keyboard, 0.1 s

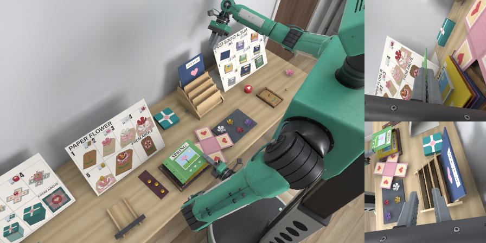R 170 920 1162, -36 76 -54, -63 23 75, 24. L 129 1174 642, -70 2 71, 15 98 12, 1. Base. Camera 2068, 1 81 59, 100 -1 0

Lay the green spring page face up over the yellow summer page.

R> a4 f9 w15 i1 q1 j2 L> x1
